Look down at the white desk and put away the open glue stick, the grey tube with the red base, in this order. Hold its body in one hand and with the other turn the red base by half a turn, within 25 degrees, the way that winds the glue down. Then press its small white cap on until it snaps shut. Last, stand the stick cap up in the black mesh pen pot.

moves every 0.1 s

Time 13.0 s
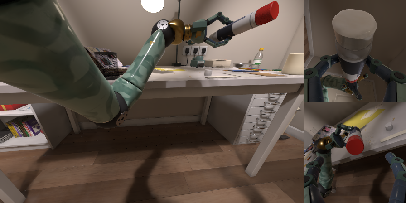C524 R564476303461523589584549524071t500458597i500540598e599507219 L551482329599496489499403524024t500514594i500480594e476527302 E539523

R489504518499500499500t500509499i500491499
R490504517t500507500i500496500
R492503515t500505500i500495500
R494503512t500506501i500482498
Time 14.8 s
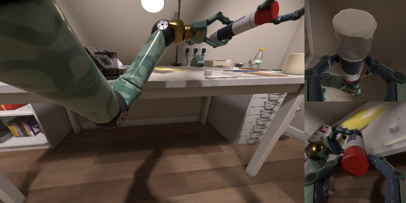C524 R559479313461524589584548524025t500482596i500518596e595508230 L551482329599496489499403524024t500515594i500480594e476527302 E539523

Rt500521491
hold
R499499499500500498500
R499499499503498491500
R500499499508495482500
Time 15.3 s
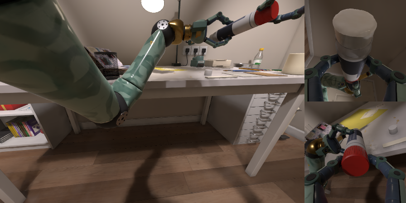C524 R559479313462524589588540527025t500482596i500518596e595507230 L551482329599496489499403524024t500514594i500480594e476527302 E539523

R500499499513492470500
R500499498517489461500
R499499498519487455500
R500499499520487452500e511482493
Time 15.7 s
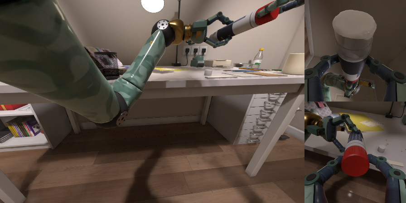C524 R559479313461524589587478544025t500482596i500518596e599503227 L551482329599496489499403524024t500514594i500480594e476527302 E539523

R500499499521487451500
R500499499521487451500
R499499499520487451500
R499499499520487451500
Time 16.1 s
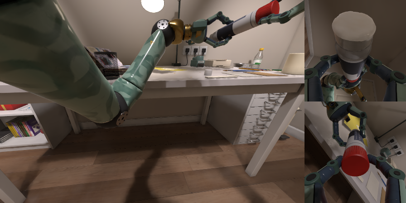C524 R559479313462524589538416539025t500482596i500518596e602495225 L551482329599496489499403524024t500515594i500480594e476527302 E539523

R499499498521487451500
R500499498521487451500
R500499499520486451500
R500499499520487452500e505480496
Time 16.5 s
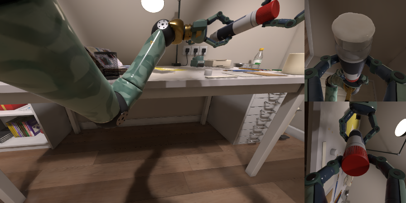C524 R559479313461524589466406511025t500482596i500518596e605489223 L551482329599496489499403524024t500515594i500480594e476527302 E539523

R499499499520487453500
R499499499519488456500
R499499499515490464500
R499499498511493473500
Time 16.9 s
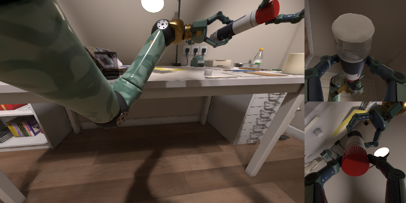C524 R559479313461524589421441482025t500482596i500518596e606482221 L551482329599496489499403524024t500515594i500480594e476527302 E539523

R499499499507496483500
R499499499504498492500
R499499499501499497500
hold
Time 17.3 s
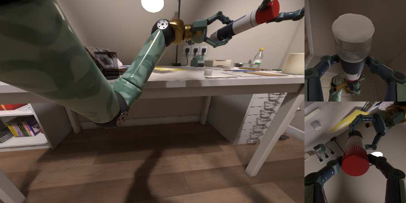C524 R559479313462524589415452477025t500482596i500518596e606480221 L551482329599496489499403524024t500515594i500480594e476527302 E539523

hold
Rt500516494i500476489
Rt500506499i500491498
Rt500499500i500501500
Rt500497500i500503500
Rt500496500i500505500
Rt500489500i500512500
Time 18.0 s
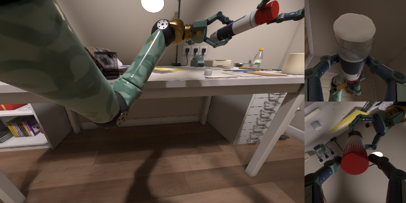C524 R559479313462524589416452477034t500477596i500522597e606480221 L551482329599496489499403524024t500515594i500480594e476527302 E539523

Rt500491500i500510500
hold
Ri500502500 Lt500468478
hold
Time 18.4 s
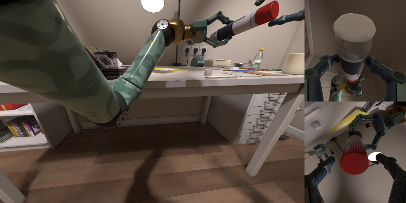C524 R559479313462524589416452477050t500470596i500530597e606480221 L551482329599496489499403524024t500515594i500480594e476527302 E539523

hold
hold
R503497490499501503500t500497500i500503500 Lt500467476i500543452
R507494481497502507500
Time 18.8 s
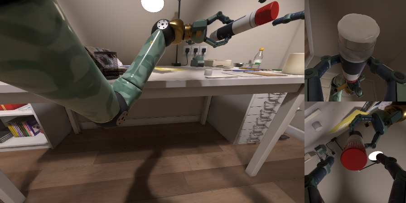C524 R560478310462524589417449478053t500468596i500531597e607480220 L551482329599496489499403524024t500516595i500481593e476527302 E539523

R509493478496503511500 Li500543454
R508494482495504514500
R506496488495505516500 L499499501502500501500
R505497493494505517500 L498498502505500502500
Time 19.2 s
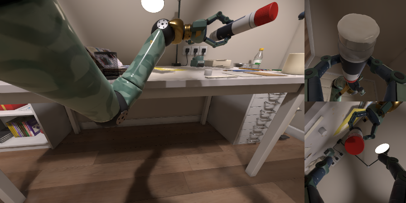C524 R563476304462523590429431488055t500467596i500533597e608480211 L551482330599497488500403522024t500516595i500481593e476527302 E539523

R504498496494505517500 L497497504507500503500e502494506
R503498498494506517500 L497497505509499504500
R503498499494506517500 L497497507510499505500
R502499499494505517500 L496496508512500506500
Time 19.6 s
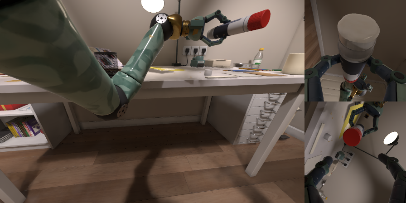C524 R565476304464522591448415500055t500467596i500533597e608482210 L550482332599505490506401509024t500516595i500481593e475524305 E539523

R503499499494505517500 L495496508513500506500
R503499499494506517500 L495496507512499506500
R502498500495506517500 L496496507512499506500
R502498500495506517500 L496496508513499506500
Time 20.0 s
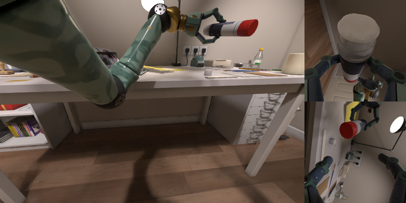C524 R567475304466521592471405511055t500467596i500533597e608484210 L549480336598516492516402491024t500516595i500481593e473519310 E539523

R503499500494506517500 L496496508513500506500
R502499500494505518500 L496496508513500506500
R502498500494505518500 L496496507513499506500
R502498500494506517500e500501502 L496495507513499506500
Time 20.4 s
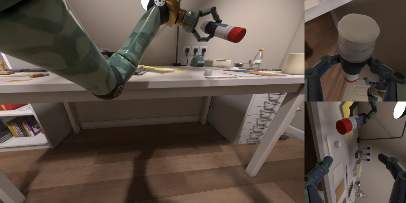C524 R568475304468521592498402522055t500467596i500533597e607486210 L547479340596526497525407473024t500516595i500481593e471514314 E539523

R502499501494506517500 L496496507512500506500
R502499501495506517500 L496496508512500506500
R502499502495506517500 L496496508513499506500
R502498502495506517500 L496496507513499506500
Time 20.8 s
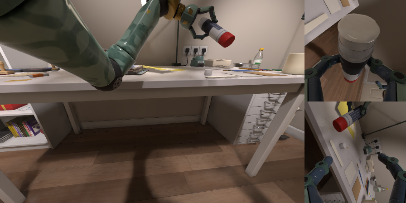C524 R569475305471521593525408529055t500467596i500533597e607487211 L546478343594535504533416456024t500516595i500481593e470509317 E539523

R502499503495507517500 L496496507512500506500
R502499504495507516500 L496496508512500506500t500466475i500544455
R501499507495507516500 L496496508513499505500
R500499510495508516500 L496496507513499506500
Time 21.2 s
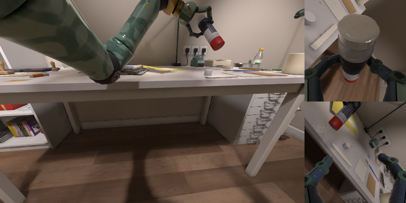C524 R570475308475522594549419532055t500467596i500533597e606490214 L544477347590542512540429442024t500516595i500481593e469505319 E539523

R499499513495510516500 L496496507513500506500
R499499516496511515500 L496497507513500506500
R499500518496511515500 L495497507513499506500e501495502
R498500518496511515500 L496496507513499506500
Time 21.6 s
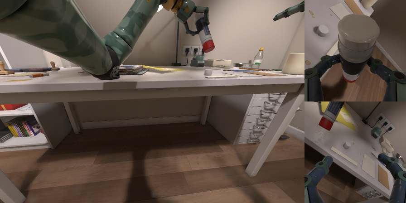C524 R570475315485524596571435527055t500467596i500533597e603493224 L542476351586547521547445431024t500516595i500481593e468502320 E539523

R498500518496511515500 L497495507512500506500
R498500518496511515500 L496496507512500506500
R498499518496510515500 L496496507513499506500
R498499518496510515500 L496497507513499506500
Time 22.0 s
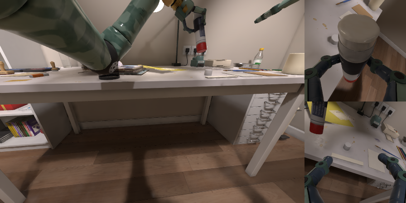C524 R570475324494528596587454519055t500467596i500533597e599496234 L541475355581550530552463423024t500516595i500481593e467499321 E539523

R499499518496511515500 L496497507513499506500
R499499518496511515500 L497496507513500506500
R498499518496511515500 L497496506512500505500
R498500518496511515500 L497497506511500505500
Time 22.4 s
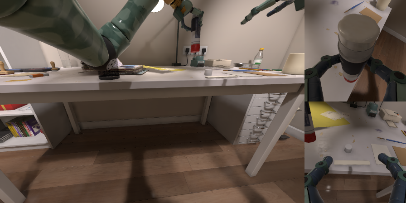C524 R569475332503534594597476506055t500467596i500533597e593496244 L539474358577551540554482418024t500516595i500481593e466496322 E539523

R499499517496510514500e487495519 L497497505510499505500
R499499515497509513500e488494517 L497497504509499504500t500466474i500544456
R499499513497508511500 L498497503508500503500
R499499511498507509500 L498498503506500503500
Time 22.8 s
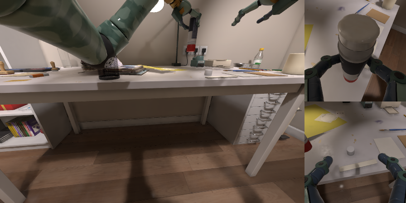C524 R569476339508540591600494494055t500467596i500533597e587494251 L538473361573550546555496417024t500516595i500481593e464495322 E539523

R500499507498505507500 L499498502505500502500
R500499504499504505500 L499498500504500502500
hold
hold
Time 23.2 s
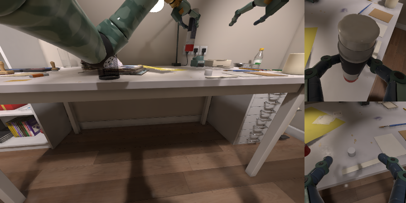C524 R569476341510542590599500489055t500467596i500533597e585493254 L538473361572549549555501417024t500516595i500481593e464495322 E539523

R500499499
hold
L500499499
hold
R500499498
R501499498
hold
R500499498
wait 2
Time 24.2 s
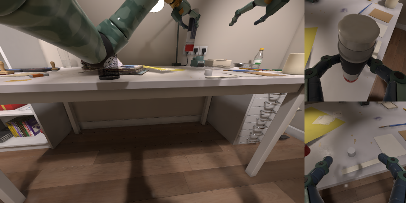C524 R569476341510542590599500489055t500467596i500533597e585493254 L538473361572549548555501417024t500516595i500481593e464495322 E539523

R500502499e496507503 L500501499
R500509499e488523507 L501508499e497504502
R501517499e482537511 L501517499e492508503
R501524499499500501500e480543511 L500524499500500500500t500466473i500545457e491513503
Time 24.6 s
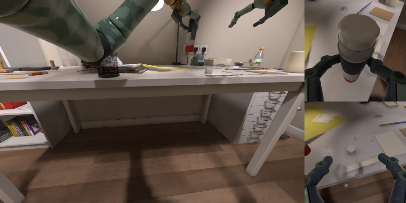C524 R569477341510542590599500489055t500467596i500533597e581499256 L538474362572549549556501417024t500516595i500481593e462493323 E539523

R501525499e482540510 L500525499e493517503
R500522499e485535509 L500521499500500500500e496517504
R500520498e484534509 L500520498e498518504
R500518498501500499500e483532510 L500519498e498518504
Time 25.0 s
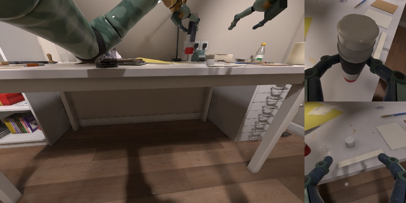C524 R569478340509543590599501489055t500467596i500533597e573506260 L538476361572550548556500417024t500515594i500481593e459492324 E539523

R499514498e482528512 L499514498e500516504
R499506498e482520512 L499506497e501511504
Re486509508 Le501504502
R500498498 L500498498
